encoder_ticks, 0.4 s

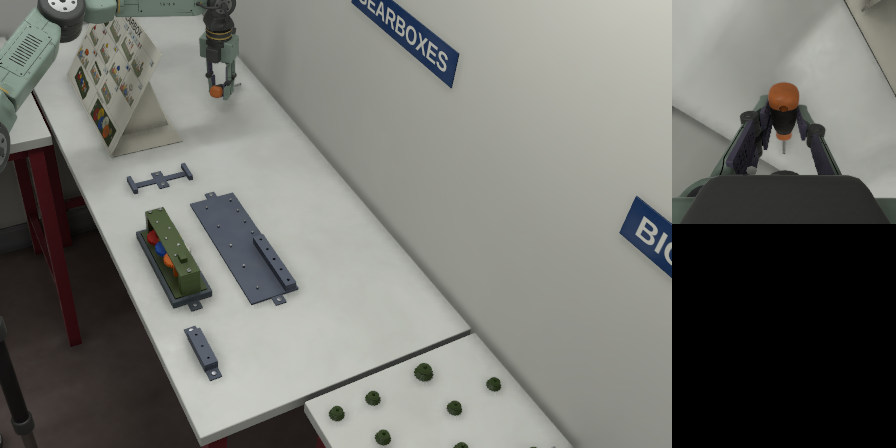R joints -27 110 112 59 -118 -82 132, 890 1 872, 3 1 -100, -37 93 0, 31. Torso joints 613. Base. Camera -322 -1193 1921, 63 41 -66, 61 -79 9
1741,3305,3327,2714,707,1118,3555,31,613,0,0,2048

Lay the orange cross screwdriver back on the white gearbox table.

1736,3278,3345,2745,710,1147,3540,28,613,0,0,2048
